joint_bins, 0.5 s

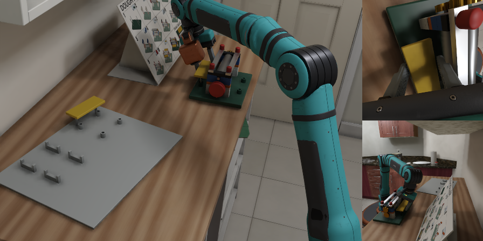R joints 29 23 73 -14 100 -133, 701 -420 66, -36 -8 -93, -90 -21 37, 50. Camera 91 934 807, 38 -74 -55, -87 -49 6

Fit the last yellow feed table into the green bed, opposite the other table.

111 120 121 146 122 157 115
